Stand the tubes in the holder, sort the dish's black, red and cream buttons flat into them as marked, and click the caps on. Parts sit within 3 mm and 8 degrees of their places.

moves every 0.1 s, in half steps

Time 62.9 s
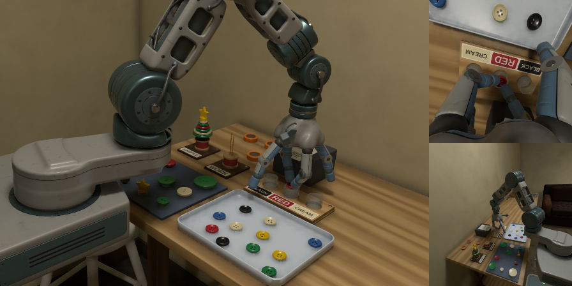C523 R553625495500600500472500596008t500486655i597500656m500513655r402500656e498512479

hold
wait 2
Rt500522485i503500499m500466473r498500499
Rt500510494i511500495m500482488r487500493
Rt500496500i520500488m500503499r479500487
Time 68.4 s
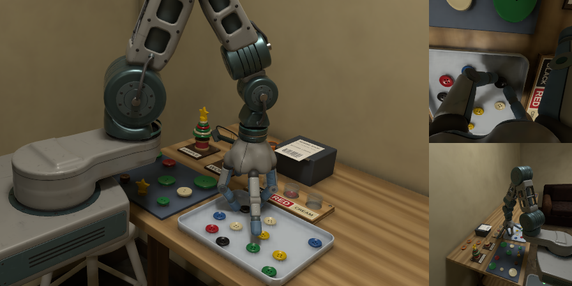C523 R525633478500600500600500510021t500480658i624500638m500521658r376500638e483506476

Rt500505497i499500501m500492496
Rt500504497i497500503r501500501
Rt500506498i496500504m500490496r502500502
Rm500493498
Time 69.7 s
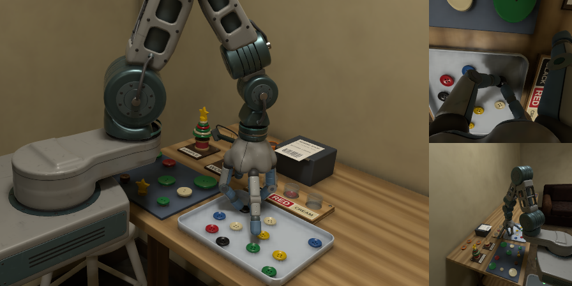C523 R525632478501600500600499510009t500486656i617500644m500514655r381500643e482506476

Rt500508496i497500502m500487493
Rt500509495i497500503m500486492r503500502
Ri497500502m500485491r503500502
Rt500510495i498500502m500483491
Rt500511494i499500501m500482490
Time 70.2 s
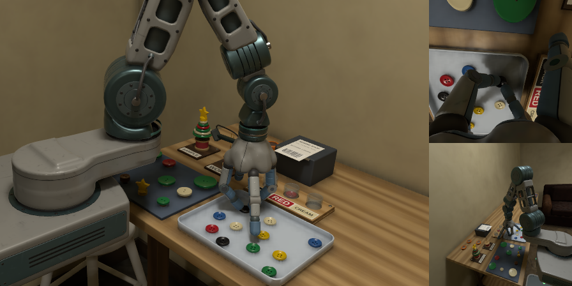C523 R525632478501600500600499510009t500486655i614500647m500514655r386500646e482506476

Rt500512494i498500501m500481489r502500501
Rt500512493i501500499m500480488
Rt500513493m500479487r502500501
Rt500514492i498500501m500478486r502500502
Ri496500503m500477485r503500502
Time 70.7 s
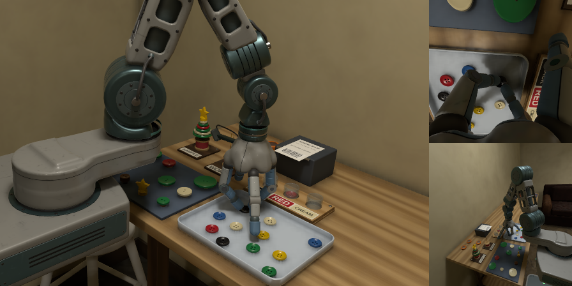C523 R525632478501600500600499510008t500486655i613500647m500514655r389500648e482506476

Rt500515491i495500503m500476484r504500503
Rt500516490i495500503m500475483r504500503
R498500504t500517490i496500503m500474483r504500503
R498496504t500517489i495500503m500473481r504500502
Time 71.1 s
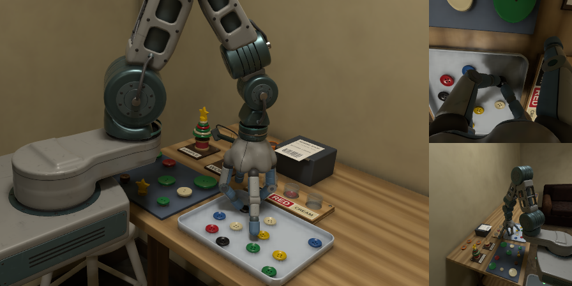C523 R525632478501600500600499510008t500486655i607500651m500514656r394500652e482506476

R498492504t500518489i495500503m500472481r502500501
R499480503t500519488i498500501m500471479r502500501
R499462503500498500500i497500501r504500502
R498454504500490500500t500520487i497500502m500469477
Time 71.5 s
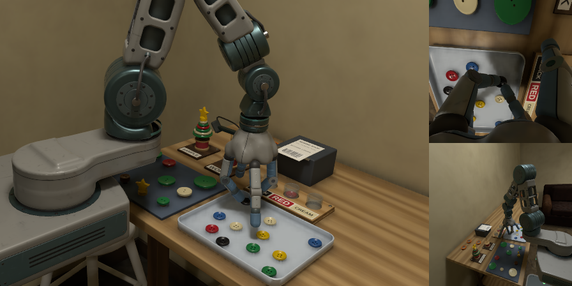C523 R525626478501600500599499511008t500486655i603500653m500514656r397500653e477504475

R499458506498476501500i496500502m500470478r504500502
R501466509498466501500i495500502r504500502
R504470509500464500500i498500501
R504470514500464500500t500519488i498500501r503500501
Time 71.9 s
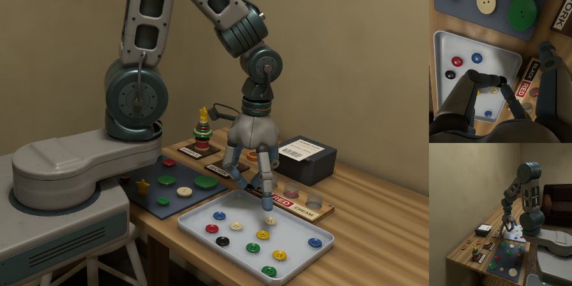C523 R526618479501600500594499534008t500486655i599500655m500514656r401500655e470503473

R507472517498462501500
R510476522498462501500
R511480524500464500500
R512482528500464500500
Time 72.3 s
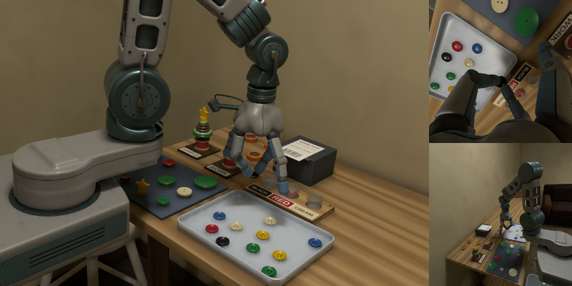C523 R528613483500600500581499558008t500486655i598500656m500514656r403500656e468503472

R513486530500464500500
R514492532500464500500
R515494531500464500500
R517496532500464500500
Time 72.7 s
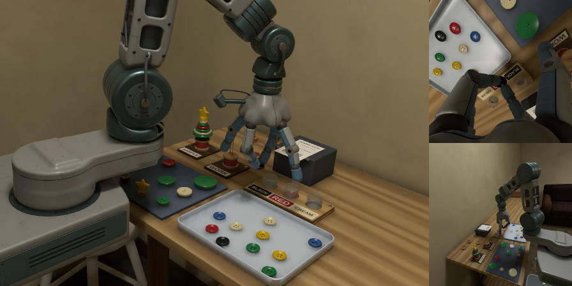C523 R532610489500600500563500578008t500486655i598500656m500514656r403500656e471503473

R517498532500464500500
R515502533500464500500
R515502533500464500500
R515502533500464500500
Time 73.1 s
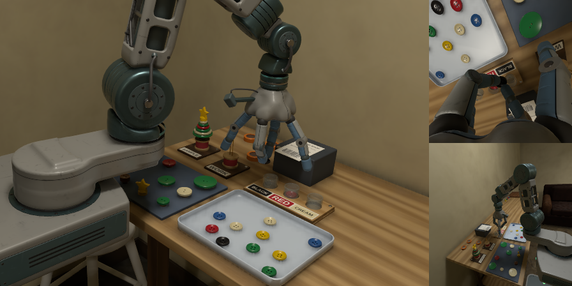C523 R536610496500600500540500592008t500486655i598500656m500514656r403500656e476504476

R517502532500464500500
R517502532500464500500
R517504532500464500500
R515504533500464500500
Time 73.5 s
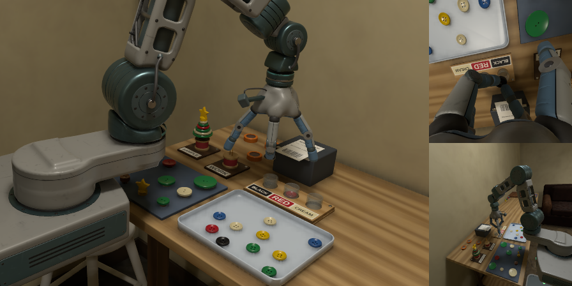C523 R539610502500600500514500599008t500486655i598500656m500514656r403500656e480505478

R515502533500464500500
R512502526500472500500
R504502514
hold
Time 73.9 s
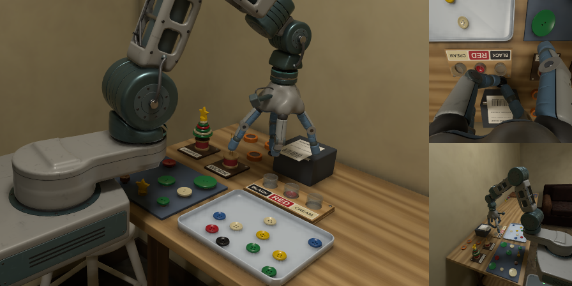C523 R542610506499600500498500600008t500486655i598500656m500514656r403500656e484506480

hold
hold
R498526504
R498550504
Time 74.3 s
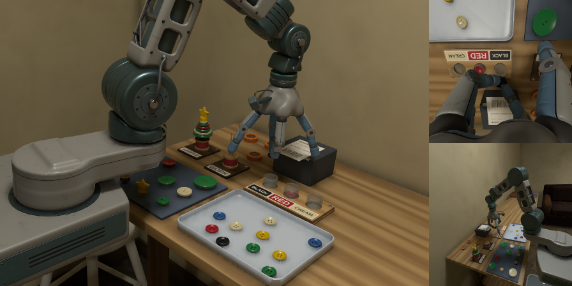C523 R542613506499600500498500600008t500486655i598500656m500514656r403500656e484507481

R499562503
R499558503
R498546501
R497534502
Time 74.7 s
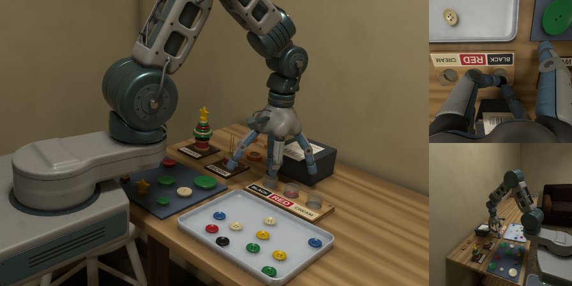C523 R542624506499600500499500600008t500486655i598500656m500514656r403500656e490510484

R497518502
hold
hold
Rm500470479
Rt500512492i506500497m500479486r493500497
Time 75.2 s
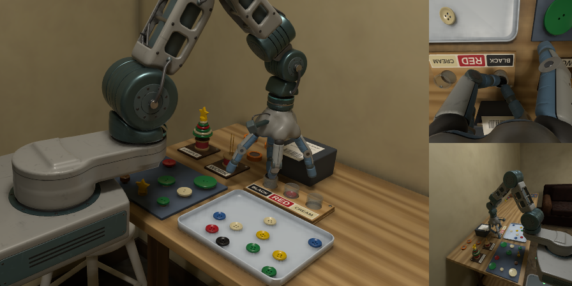C523 R542625506500600500499500600008t500486655i598500656m500514656r403500656e491510485

Rt500500498i515500491m500496496r482500490
Rt500490502i524500483m500509501r480500487
Rt500489503m500512503r484500489
Rt500490503i513500490m500513504r487500490
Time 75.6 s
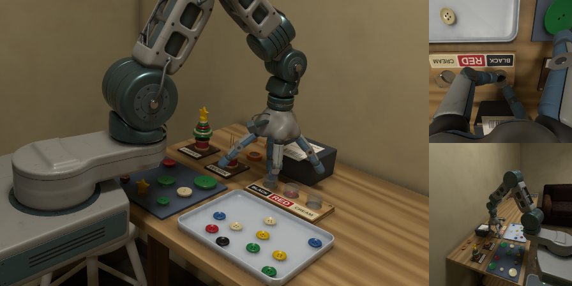C523 R542625506500600500499500600025t500477657i620500641m500521657r382500644e491510485

Rt500496501m500506502
hold
R498500501500498500500t500501500
R492486491500492500500
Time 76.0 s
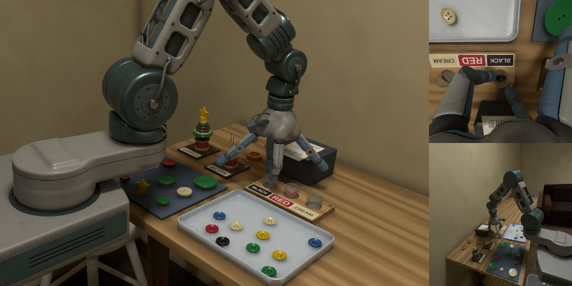C523 R542624506500600500497500600031t500475657i624500638m500525658r376500638e491510484

R480474477499486498500
R466476460499476498500
R456488448500468500500
R453498440498466501500
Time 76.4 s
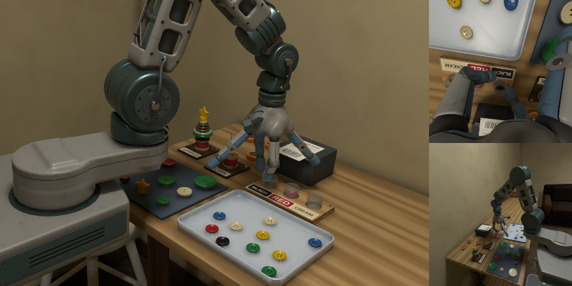C523 R535620496501600500479500598030t500476658i624500638m500525658r376500638e484506477

R452502436498464501500
R452504438498464501500
R452504443498466501500
R465504458498474501500
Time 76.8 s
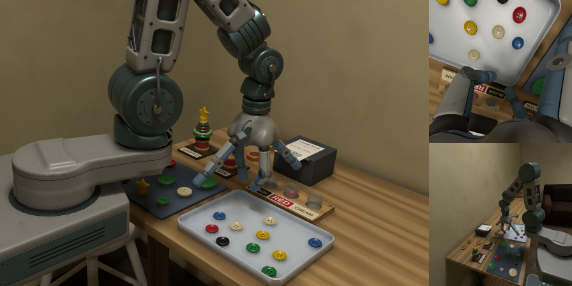C523 R525620483501600500455500589030t500476658i624500638m500525658r376500638e476503468

R476504475498484501500
R485504484498490501500
R485502484500490500500
R487502484500490500500e513502491
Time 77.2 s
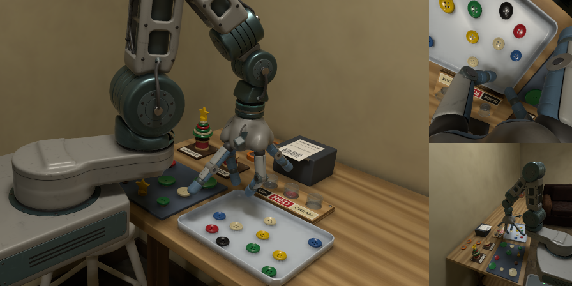C523 R522621478501600500447500585030t500476658i624500638m500525658r376500638e472502464

R488502486498490501500e507502522
R482502483498488501500e500502536
R468504466500480500500e495502532
R460504450499472498500e496502522
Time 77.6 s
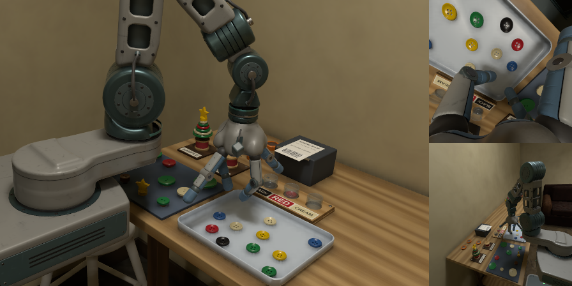C523 R518621472501600501437500577030t500476658i624500638m500525658r376500638e465502472

R454504442497468499500e501502512
R446508440497466502500e508502502
R445508445498468504500e517504493
R449508455498474504500e527502487
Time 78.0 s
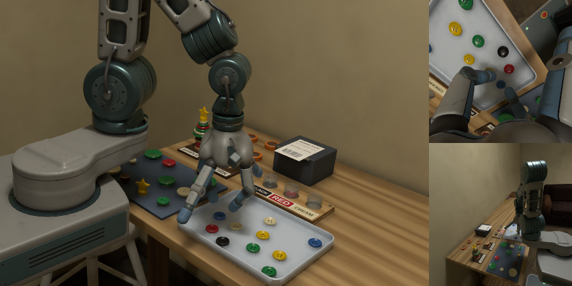C523 R511621459502600500420502560030t500476658i624500638m500525658r376500638e457502477

R461510478498486504500e536502481
R476510497
R478510507
R475510509502500506500
